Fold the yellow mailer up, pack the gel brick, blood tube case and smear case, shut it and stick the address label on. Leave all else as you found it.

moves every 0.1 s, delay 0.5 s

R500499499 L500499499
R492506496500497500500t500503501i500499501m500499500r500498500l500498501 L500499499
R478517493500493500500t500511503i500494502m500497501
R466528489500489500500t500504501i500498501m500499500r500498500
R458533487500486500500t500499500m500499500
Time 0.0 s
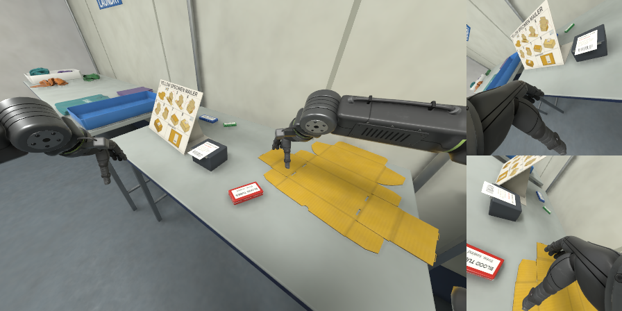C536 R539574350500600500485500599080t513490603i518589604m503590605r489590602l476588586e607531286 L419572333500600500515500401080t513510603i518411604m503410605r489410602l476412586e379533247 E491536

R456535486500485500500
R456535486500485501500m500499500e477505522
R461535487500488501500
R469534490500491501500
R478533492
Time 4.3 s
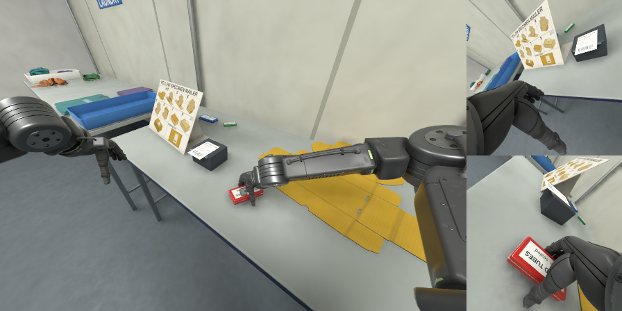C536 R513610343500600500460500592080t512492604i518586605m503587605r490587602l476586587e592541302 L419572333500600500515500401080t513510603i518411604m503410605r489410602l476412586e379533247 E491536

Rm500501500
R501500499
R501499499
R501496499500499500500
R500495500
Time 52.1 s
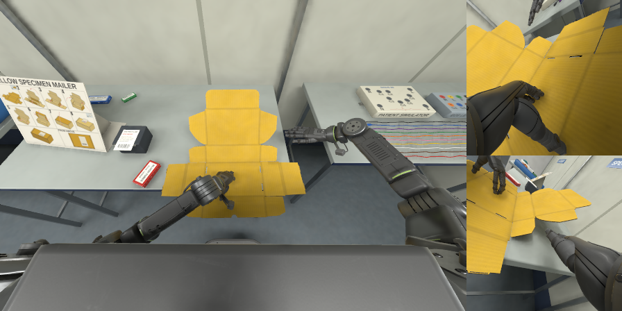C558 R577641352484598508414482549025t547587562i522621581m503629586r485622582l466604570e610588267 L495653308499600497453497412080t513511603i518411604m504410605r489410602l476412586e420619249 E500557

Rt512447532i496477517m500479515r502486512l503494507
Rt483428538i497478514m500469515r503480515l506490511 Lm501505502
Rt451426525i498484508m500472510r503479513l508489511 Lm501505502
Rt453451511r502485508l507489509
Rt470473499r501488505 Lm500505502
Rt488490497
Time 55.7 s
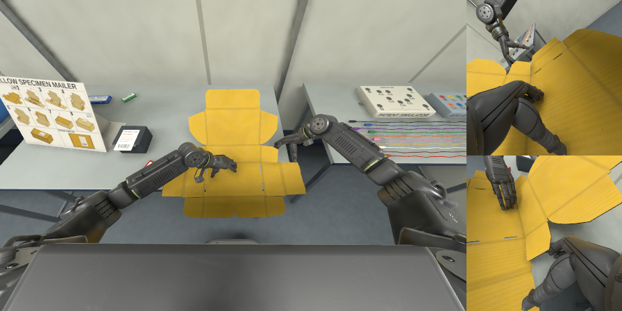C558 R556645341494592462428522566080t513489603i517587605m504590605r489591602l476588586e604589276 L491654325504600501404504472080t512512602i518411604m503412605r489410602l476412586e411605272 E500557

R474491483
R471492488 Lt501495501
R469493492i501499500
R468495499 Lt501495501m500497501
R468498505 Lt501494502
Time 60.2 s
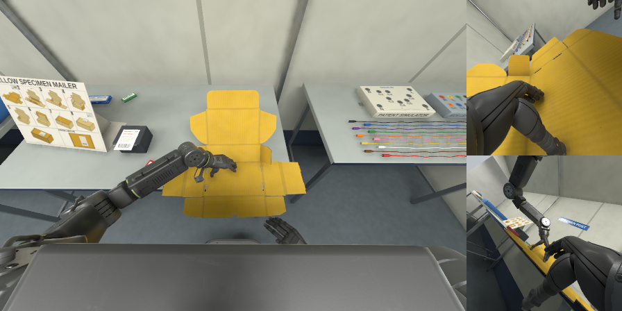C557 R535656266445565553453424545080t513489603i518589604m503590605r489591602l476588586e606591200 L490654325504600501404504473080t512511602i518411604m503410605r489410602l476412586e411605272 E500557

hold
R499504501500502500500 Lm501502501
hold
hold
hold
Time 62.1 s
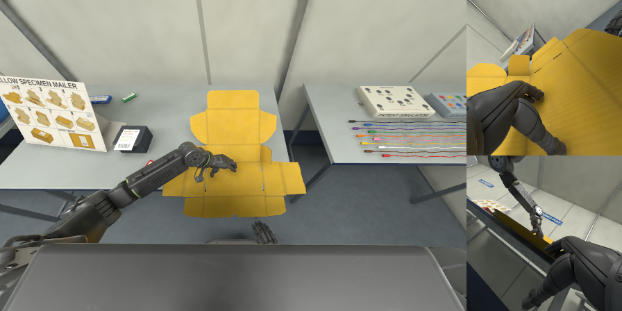C557 R524674268462550578478413545080t513489603i518589604m503590605r489591602l476588586e574610196 L490654326504600501404504472080t513511602i518411604m503410605r489410602l476412586e411605273 E500557

Lt502495501
hold
Lm501504501
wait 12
R497500514 Lm501505501
R494499525
R493492529498502499500
R493483524495505498500
R494473514491509496500
R495465508487511495500
R498461508484509494500
R500459512482504493500
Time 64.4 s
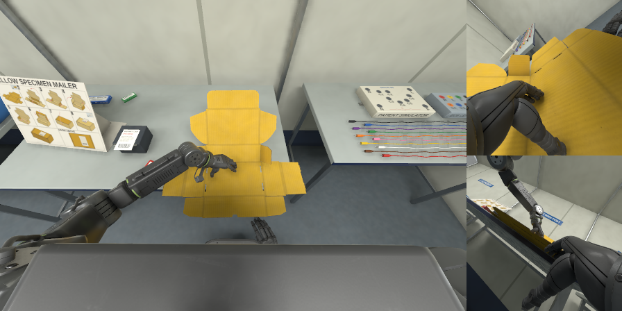C557 R523673272462550578478413545080t513489603i518589604m503590605r489591602l476588586e574611197 L490654326504600501404504473080t513511602i518411604m503410605r489410602l476412586e411605272 E500557

R503461517481497492500m500504499
R505464519480492492500 Lm501505502
R506469522480489491500m500505499
R506473523481487491500
R506479525482486491500
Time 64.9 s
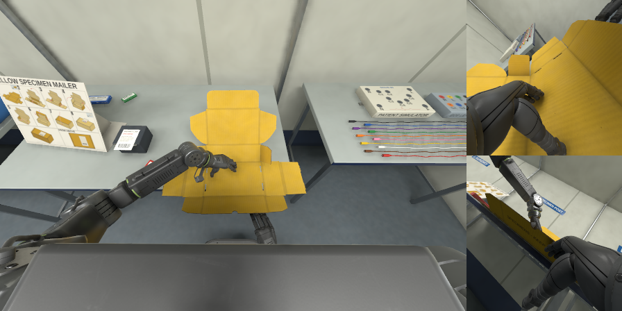C557 R521663278473563573479423560080t513489603i518589604m503587606r489591602l476588586e571606188 L490654326503600501404504473080t512511602i518411604m503410605r489410602l476412586e411605273 E500557

R507483526484484491500r500504499l500503498
R508488526486482491500m500499500r500505498 Lm502506501
R508492525488480491500m500498500r500506498l499504498
R508495524490479491500r500508497
R509498524490479491500r499510497 Lm503506502
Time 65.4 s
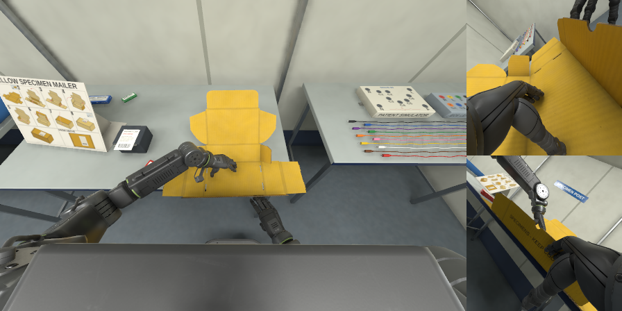C557 R523651284475583550463445575080t513489603i518589604m503591605r489587603l477586587e574600184 L490654326504600501404504472080t512511602i518411604m503410605r489410602l476412586e411605273 E500557

R508501525492481492500l499503498
R507504524493484493500r498510497l500500501
R505505518495489495500r497509498
hold
Rr496505499l500499501
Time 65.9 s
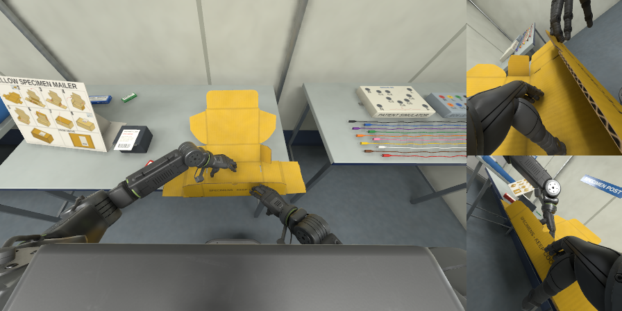C557 R526646292476593527439464570080t513489603i518589604m503590605r491585603l476588585e590606202 L490654326503600501404504472080t513511602i518411604m503410605r489410602l476412586e411605273 E500557

Rl500500501 Lm502506501
Rr496501499
R500501501500502500500
R499500494503508503500r497499500 Lm502507502
R497500485505515506500
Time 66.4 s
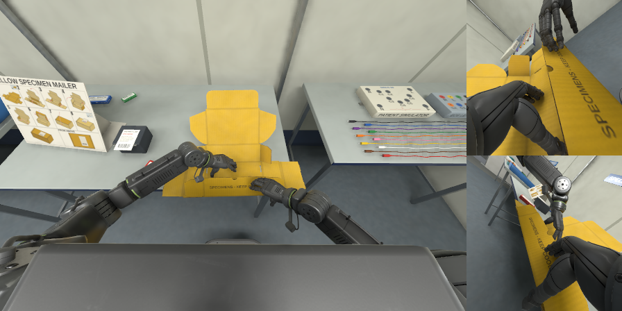C557 R528647298479597516425474560080t513489603i518589604m503590605r491594601l476588585e603605222 L490654326504600501404504472080t513511602i518411604m503410605r489410602l476412586e411605272 E500557

R497500478508520508500r497497501
R497502476509522509500r498496502 Lt501495501
R498504477510523508500r498496502
R501504477511522508500r499497502
R512494475513514509500r500497501 Lt501495501
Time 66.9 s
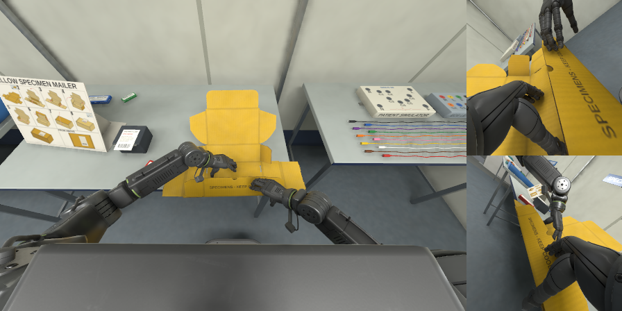C558 R528647297479596518427472562080t513489603i518589604m503590605r489595600l477586587e602605221 L490654325504600501404504472080t513511602i518411604m504410605r489410602l476412586e411605272 E500557

R525483475515505510500
R536481493516503509500
R540488516514506508500 Lm502507501
R538495536511510506500r501502499
R532498544509512505500
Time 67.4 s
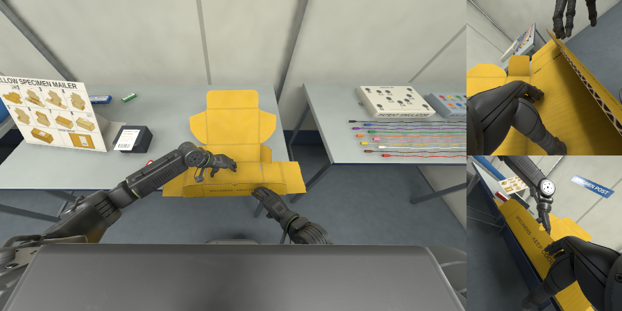C557 R527647289475589537452455575080t513489603i518589604m503590605r488590603l476586587e587604195 L491654326504600501404504472080t513511602i518411604m503410605r489410602l476412586e411605272 E500557

R521495543
R510492539
R502489536 Lm500504502
R498489535
R493491534
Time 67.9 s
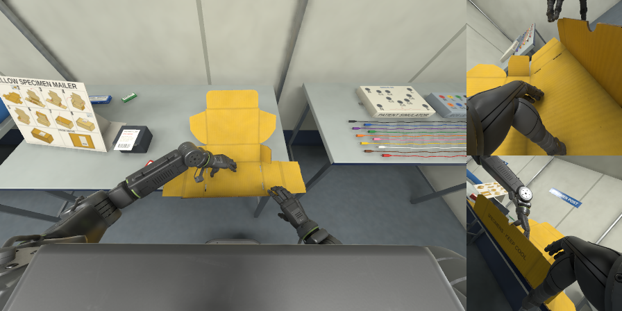C557 R540641291470577556464437569080t513489603i518589604m503590605r489589602l476587587e595594191 L490654326504600501404504472080t512511602i518411604m504412605r489410602l476412586e411605272 E500557

R488493533 Lm500503501
R482495530
R478495526 Lm499502501
R473494520t500503501
R469494514t501503501
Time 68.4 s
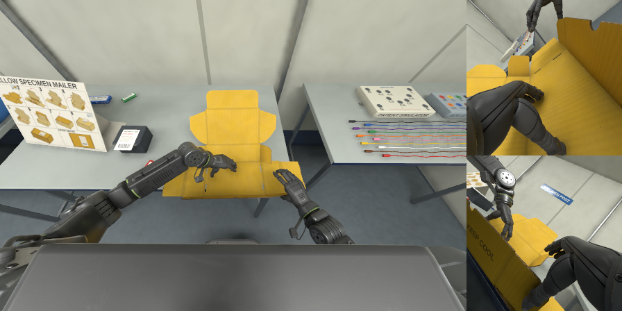C557 R543638306472575560469434568080t513489603i518589604m503590605r489590602l476587586e593602199 L490654325504600501404504473080t512511602i518411604m505412605r489410602l476412586e411605272 E500557

R467495506
R466496499t502503501 Lm499501501
R468498491
R471500486t503503501
R479501488 Lm499500502
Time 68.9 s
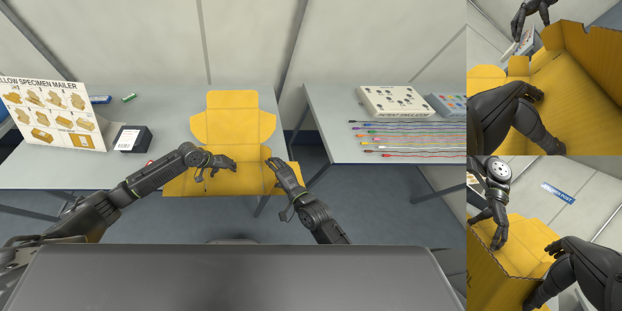C557 R536636317472575560469434568080t511488603i518589604m503590605r489590602l476587586e586611207 L490654325504600501404504473080t512511602i518411604m504412605r489410602l476412586e411605272 E500557

Lt502496501
Rt503500500 Lm498500501
R501501501 Lt503496501
R513497506
R527492509 Lm498499501
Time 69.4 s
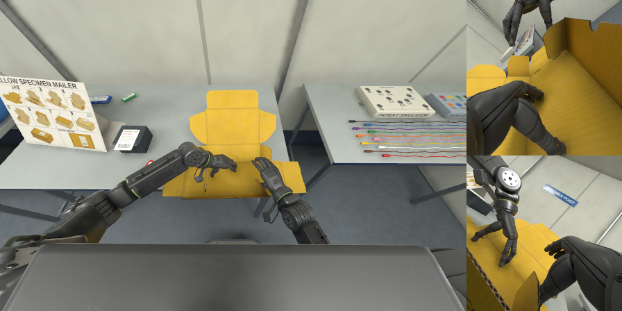C557 R523634315472575560469434568080t512491603i518589604m503590605r489590602l476587586e573616206 L491654325504600501404504473080t512511602i518411604m504412605r489410602l476412586e411605272 E500557

R543486502t501499499
R552484490
R551494474503499501500t499499500
R545506464506497503500t498498500
R539520456509496505500 Lm498498500
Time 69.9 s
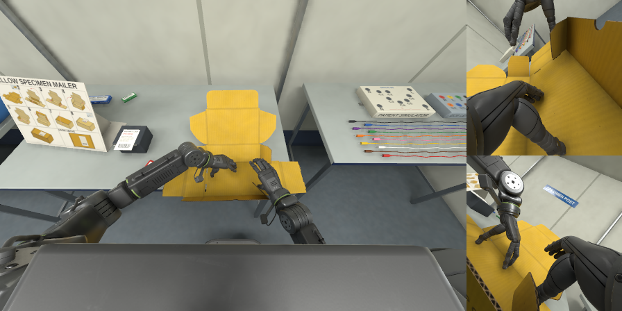C557 R523634314472575560469433568080t514492604i518589604m503590605r489590602l476587586e571616204 L491654325504600501404504473080t512511602i518411604m504411605r489410602l476412586e411605272 E500557

R535529453510495506500e551449492
R532535452511496506500 Lt504496501
R528541455512498505500
R519550463512504505500 Lm498497500
R507559472512511505500
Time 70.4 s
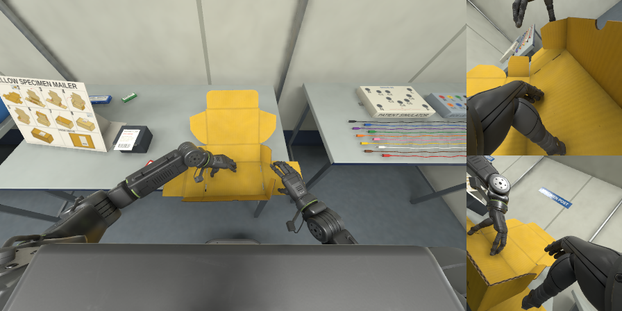C557 R541631307470572562469431565080t513490603i518589604m503590605r489590602l476587586e591605201 L490654325504600501404504473080t512511602i518411604m504411606r489410602l476412586e411605272 E500557

R497565480512516505500
R491567487513518505500
R489560499514518504500
R489550510514516504500 Lt505496501
R491533513510511503500
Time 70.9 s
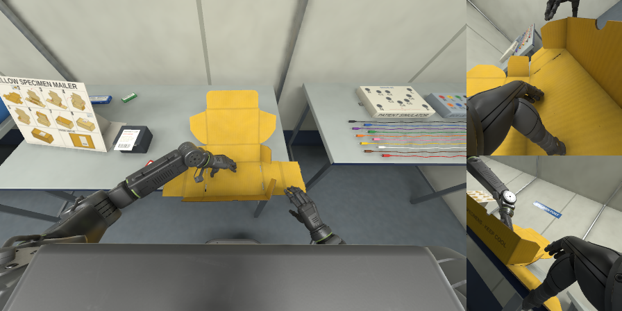C557 R552646290464559572474419552080t513489603i518589604m503590605r489590602l476587586e604591198 L490654325504600501404504473080t512511602i518411604m503411605r489410602l476412586e411605272 E500557

hold
hold
L500510499m499498501
hold
hold
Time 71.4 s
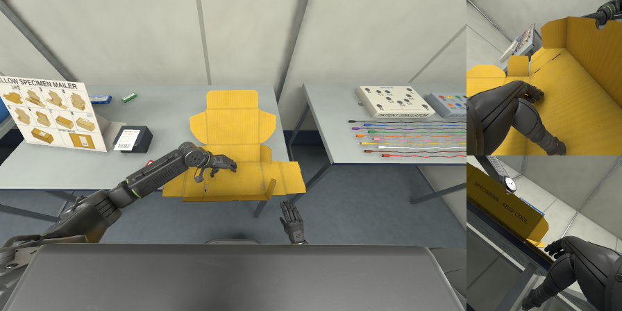C557 R550669288479540589491408539080t513489603i518589604m503590605r489590602l476587586e581611202 L490654325503600501404503473080t512511602i518411604m503410605r489410602l476412586e411605273 E500557

hold
hold
hold
hold
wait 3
Lt504496500m499498500
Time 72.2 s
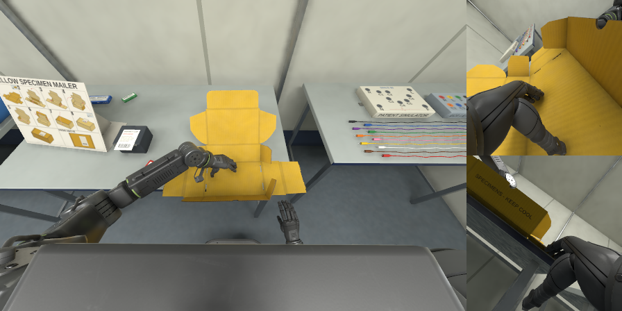C557 R550672290482538591493407537080t513489603i518589604m503590605r489590602l476587586e575615206 L491654326504600501404504473080t513511602i518411604m503410605r489410602l476412586e411605273 E500557

hold
hold
Lm499499500
hold
Lt504496501
hold
Lt504495502
hold
hold
Lm499499501
hold
hold
Lm499499501
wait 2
R500500507
R501500515
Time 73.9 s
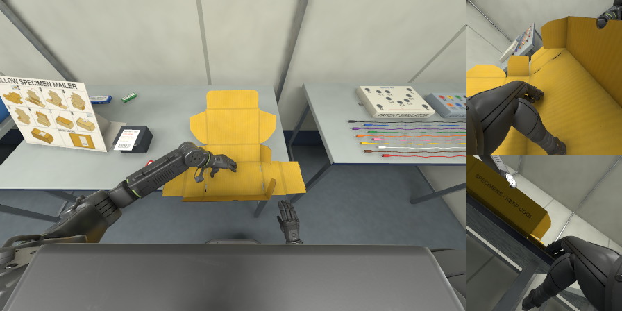C557 R550672290482538591493407537080t513489603i518589604m503590605r489590602l476587586e575615206 L491654326503600501404504473080t513511602i518411604m503410605r489410602l476412586e411605273 E500557

R501500522 Lt504496501
R502499524500499500500
R503491519497497499500
R504481511494495499500
R504474505489492497500 Lt503496500
R503471502485490496500
R501470501482488494500m500502500
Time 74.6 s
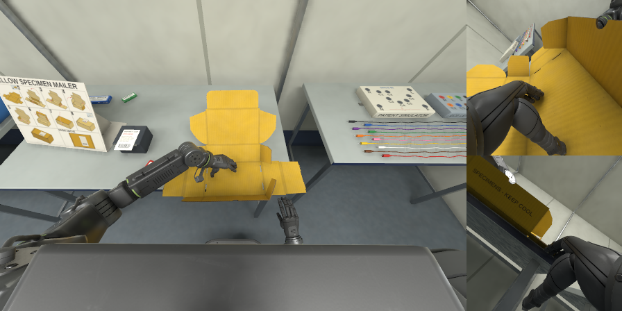C557 R550672294482538591493407537080t513489603i518589604m503590605r489590602l476587586e575616208 L491654326504600501404504473080t513511602i518411604m503410605r489410602l476412586e411605273 E500557

R498470500481487494500m500503500
R495470500481486493500m500504500 Lt503497501m502501501
R493470501482484492500
R491472502483483492500i501504499m500503500 Lm503502501
R490474503485482492500i501505498
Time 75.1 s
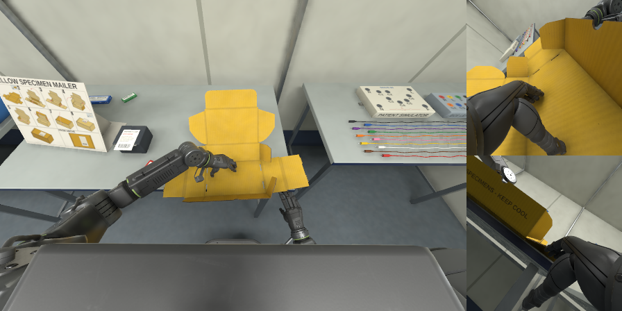C557 R551664297475549584486413547080t513489603i518588604m503587605r489590602l476587586e583611205 L490654326503600501404504473080t513510602i518411604m501409605r489410602l476412586e411605273 E500557

R488476504486481492500m500504499 Lm504503501
R487479504487481491500i500501500 Lm504503501
R486482506488480491500i500501499m500506498 Lm504504501
R487487506490479491500i500501499m500508498
R488490507491477492500 Lm503505501
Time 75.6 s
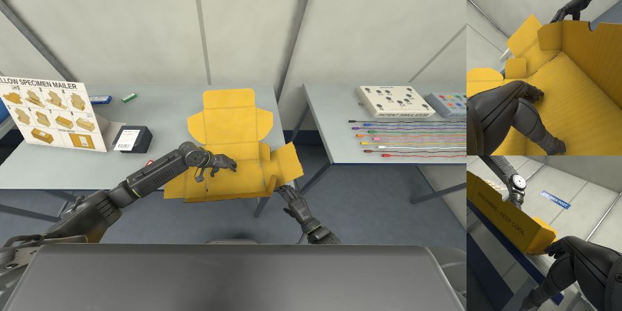C557 R549654297467571562467429562080t513489603i518588604m503588606r489590602l476587586e600599202 L490654326503600501404503472080t513509602i518411604m501408605r489410602l476412586e411605273 E500557

R489493507492477492500m501506499
R490495506493478492500i501502500
R492498506495480493500
R493499505496483493500m502505499 Lm501505501
R496500504497488495500i500501499 Lm500505501
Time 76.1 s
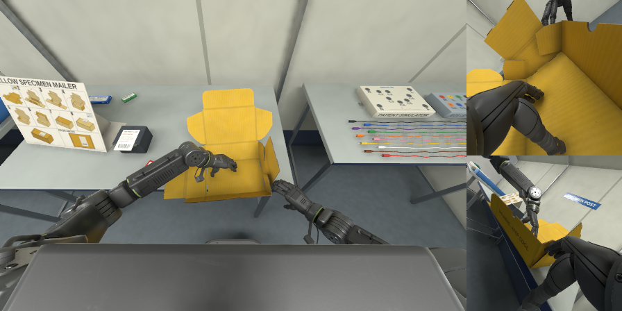C557 R543647297462584540442445561080t513489603i517588604m503590605r489590602l476587586e615588216 L490654326503600501404503472080t513509602i518411604m504409605r489410602l476412586e411605273 E500557

Rm503506499
Rm503507499
Rm503506499 Lm500505502
Ri499499500m504506499 Lm499506502
Ri498497501
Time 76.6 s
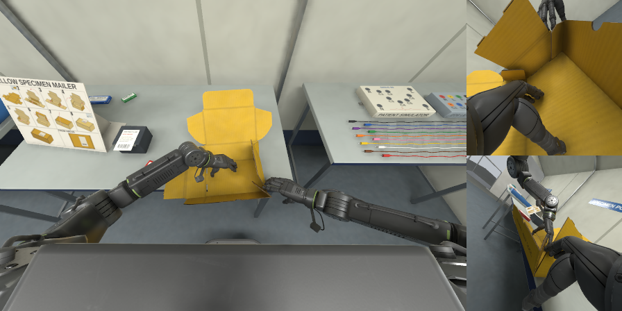C558 R540645299462590522423456546080t513489603i518589604m502589605r489590602l476587586e624575243 L490654326503600501404503472080t513510602i518411604m505409605r489410602l476412586e410605272 E500557

Ri498495501
R499501499i498494502
R515500496500502500500i498494502
R531497491500503500500i500500501m504505500
R530491482500504499500i501505499
R518484474499503497500m502501500 Lm499507502
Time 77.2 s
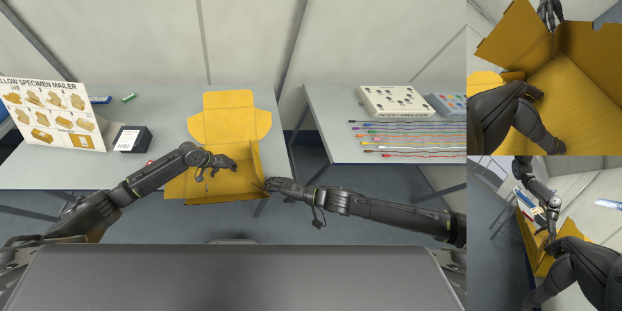C558 R540645299463591520420458544080t513489603i519589604m502590605r489590602l476587586e625572249 L490654326503600501404503473080t513510602i518411604m504409605r489410602l476412586e411605272 E500557

R504479469498503495500m501499500
R487470474496498493500m498496500 Lm499507502
R470460483496491492500i500501500m497496501
R457457498496485491500 L498504498
R451461511496482490500m499498500 L498494498m499508501
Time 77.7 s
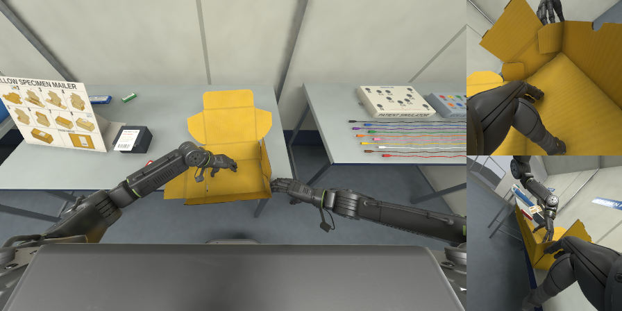C558 R548644297463591521422458546080t513489603i517585605m506594605r489590602l476587586e627567244 L491654325503600501404503473080t513510602i518411604m504409605r489410602l476412586e411605272 E500557

R451472523496480489500 L497482497500495498500
R452483533496479487500 L498469496501490497500
R454490539496478485500 L498458494502484496500t498502501m500497500
R454495543496479484500 L498453493502480495500t497503501m501494499
R456502544496484486500 L485454493502479496500t497503500
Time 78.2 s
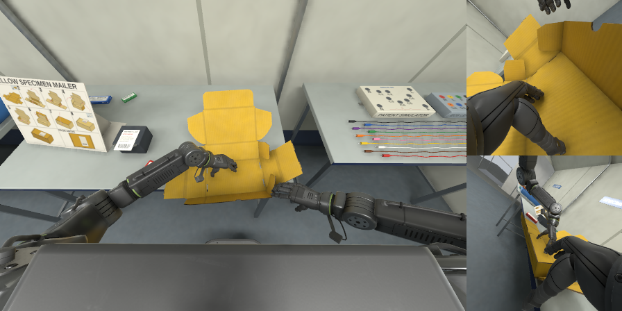C557 R543632289471594515416467544080t513489603i518589604m504591605r489590602l476587586e629560240 L490654326503600501404503473080t512510602i518411604m503409605r489410602l476412586e411605273 E500557

R459513544497491488500 L468457494501480498500
R464527542498501492500 L451463494499481500500
R469540539500509496500 L443468496497483501500m500499500
R478551531500512498500 L439480501494485501500
R487558520 L436493510491488502500
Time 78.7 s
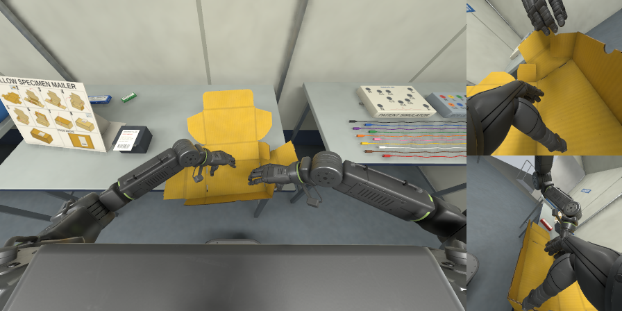C558 R525625300486599503403485520080t513489603i518589604m504589605r489590602l476587586e617585257 L490642323507600503409507460080t514509603i518411604m503414606r489410602l476412586e407604269 E500557

R495554510501505500500 L434505517488490501500
R499545503 L433511521486491501500
R502534500 L438516527485492500500
R501527498 L445520532484494500500
R501519499 L455526541483496500500
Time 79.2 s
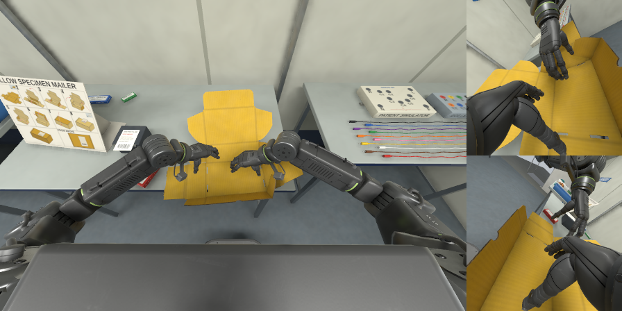C558 R512636317496600499402497519080t513489603i518589604m504589605r489590602l476587586e598597274 L474628322507600503422508438080t513511603i518411604m504410605r489410602l476412586e394596261 E500557

R501512499 L464532548481498500500
L478534547482499500500e536507553
Rm499501501 L491534542485500500500e537503552
Rt500503501m499502501 L508530530490500501500e531498542
Rt500503501 L522526518e526502529
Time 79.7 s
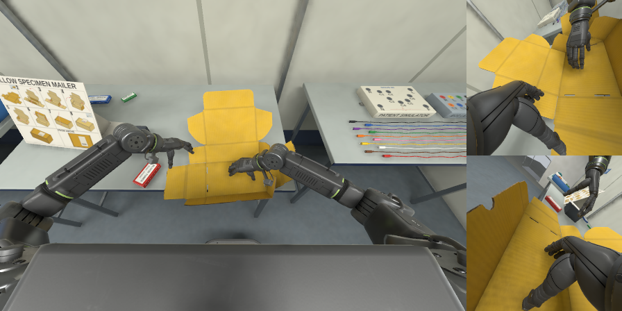C558 R510653320496600500403497523080t513489603i518589604m504589605r489590602l476587586e593603272 L448632330507599485430494429080t512511603i518411604m504410605r489410602l476412586e387588260 E500557

L524519508
Rt500504501 L517511503
Rm499503501
Rm498503501
Rt500504501
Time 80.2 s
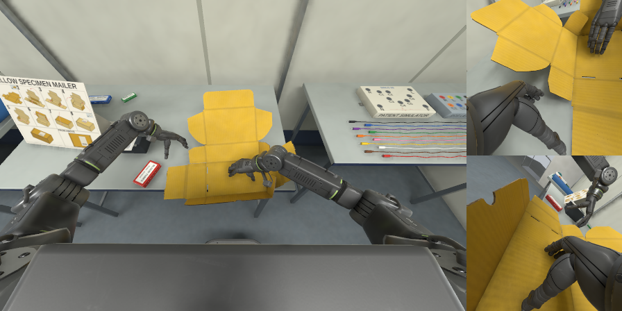C558 R510654320496600501403496523080t513487602i518589604m504588605r489590602l476587586e592603272 L439645347509592463431479431080t512511603i518411604m504410605r489410602l476412586e399590278 E500557

Rt500505501m498503501
hold
Rt501505501
Rt501505501 L501500501
Rt501506501
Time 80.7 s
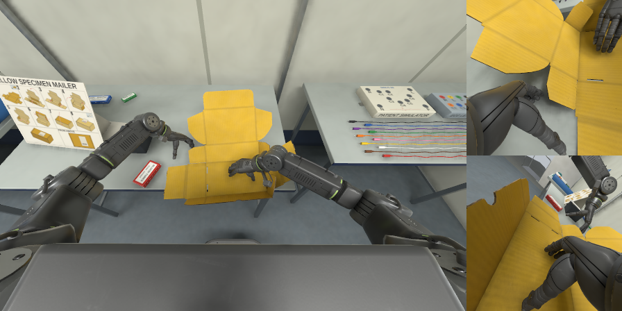C558 R510654320496600501403496523080t513488603i518589604m504589605r489590602l476587586e592603272 L445650349508592462432477431080t512511603i518411604m504410605r489410602l476412586e403591282 E500557

L501500501
hold
Rt501504500
hold
Rm497501500
Rt500505501
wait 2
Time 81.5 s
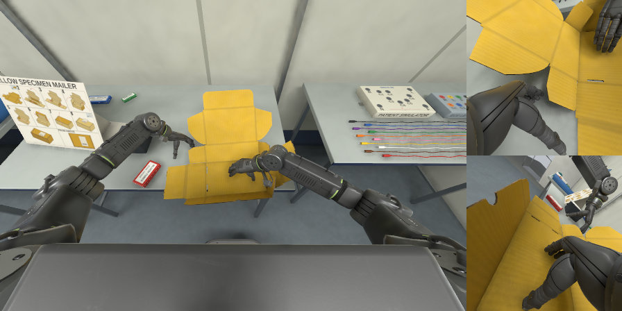C558 R510654321497600501403496522080t513490603i518589604m504590605r489590602l476587586e592603272 L445650350508592462432477431080t512511603i518411604m504410605r489410602l476412586e404591282 E500557

Rt500506502
Rm499500501
Rm499499501
Rt500506501m500499501
hold
hold
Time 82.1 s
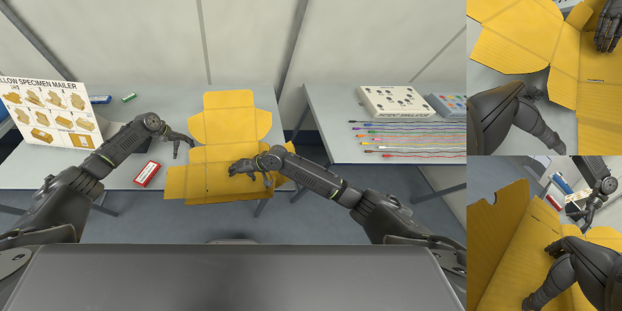C558 R510654320497600501403497522080t513488602i518589604m502591605r489590602l476587586e592603272 L445650349508592462432477431080t512511603i518411604m504410605r489410602l476412586e404591282 E500557

Rm500498501
hold
Rm501497501
Rm501496501
Rt499505501
hold
Rm501495501
Rm501495502
hold
Rt498506501
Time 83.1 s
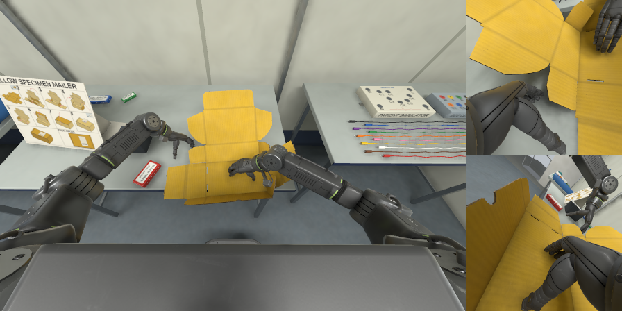C558 R510654321497600501403497523080t513488602i518589604m503592605r489590602l476587586e592603272 L445650349508592462432477431080t512510603i518411604m504410605r489410602l476412586e404591282 E500557

Rm501494502
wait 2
Rm501493501
L499500499500499500500
L496500498500495500500
Rm501492502 L495499493500493500500
Rt497506501 L498496484
L501494475
Rm502491502 L504493469
L505492467
L507490468
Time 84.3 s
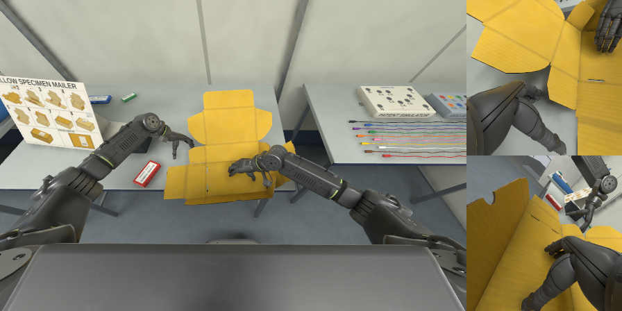C558 R510654321497600501403497523080t513488602i518589604m503591605r489590602l476587586e592603272 L445650349509592462433477429080t512511603i518411604m504410605r489410602l476412586e403591281 E500557

L509487469
Rm502490502 L510485470
L513484472
L517484475
Rt496507501 L523486479
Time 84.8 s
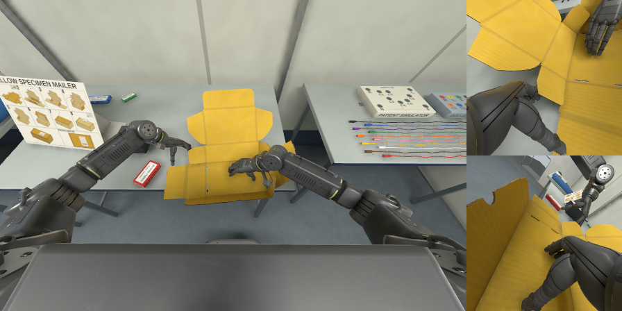C558 R510654321497600501403497523080t513488602i518589604m503591605r489590602l476587586e592603272 L445647339510592463436477426080t512511603i517410604m504410605r489410602l476412586e396590274 E500557

L527487483
Rm502489503 L530489488i501501500
L532490493
L533493499
L533496505i502499500
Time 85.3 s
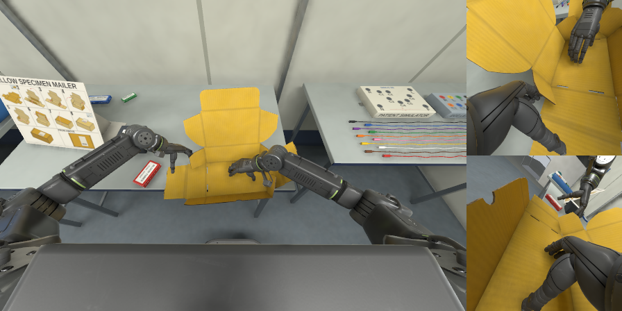C558 R510654321497600501403497523080t513488602i518589604m503591605r489590602l476587586e592603272 L450641328510592463436477426080t512511603i517411604m504410605r489410602l476412586e390588267 E500557

Rm502489502 L532500510
L530504515i501498500
L525505515
L516504511
Rm502489501 Li499500500
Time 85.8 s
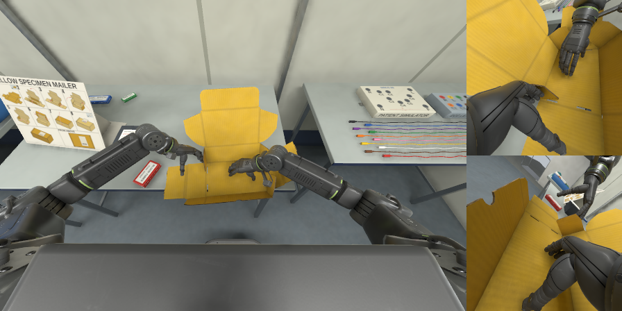C558 R510654321496600501403496523080t512488602i518589604m503590606r489590602l476587586e593603272 L462638324510592462436477427080t512511603i517413604m504410605r489410602l476412586e392589268 E500557

hold
L492497497
L472490490e476485486
L453484483m500499499
Rm501492502 L439479478
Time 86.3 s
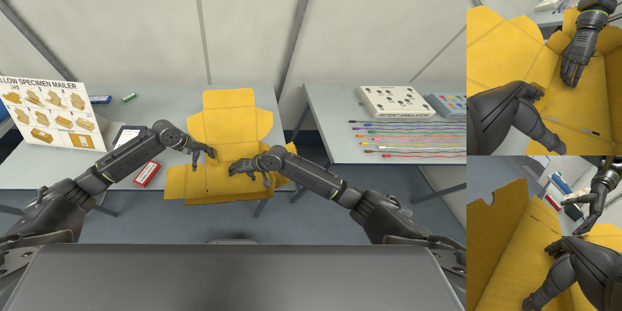C558 R510654321496600501403496523080t512488602i518589604m503590606r489590602l476587586e592603272 L471639329510592462436477427080t512511603i518412605m503411606r489410602l476412586e400594275 E500557

Rt497506501 L442479476502499500500
Rm500495502 L457483476507498499500
Rm500496502 L475488477514496498500m500500501
L491492478519494497500
Rm500497501 L501494478522493497500
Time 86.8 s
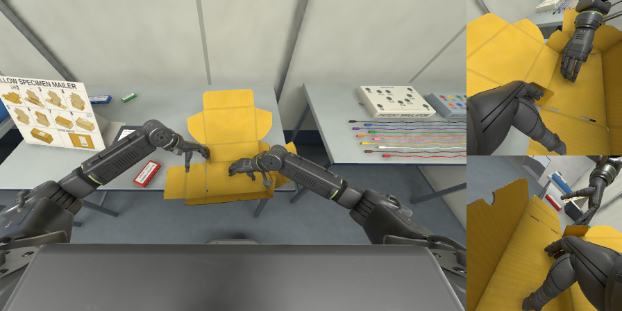C558 R510654321496600501403496523080t512489602i518589604m504586605r489590602l476587586e592603272 L463636326510592462436477427080t512511603i518411604m503410605r489410602l476412586e395590272 E500557

Rt498506501m500498501 L505495478524493497500
Rm500499501 L507496478525493496500
L508496478525494496500
Rm500500501 L509497477524494496500
Rt499505501m500501501 L509496477524494496500
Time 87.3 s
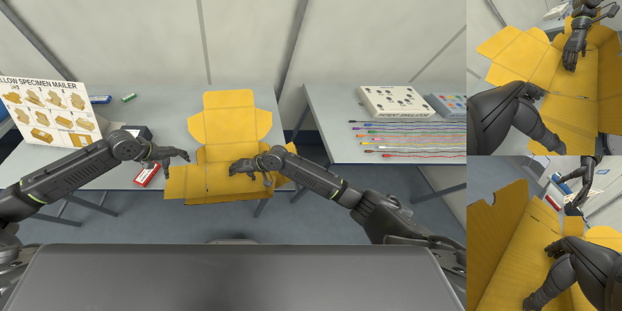C558 R510654321496600501403496523080t512489602i518589604m504586606r489590602l476587586e593603272 L449630318514597478440490421080t512511603i518411604m503410605r489410602l476412586e380578257 E500557

Rm500502501 L510498475524494495500
L512499471525493493500
Rm500503501 L513502465524492492500
L513505459523490490500
Rt500505501m499504501 L511509457521490491500
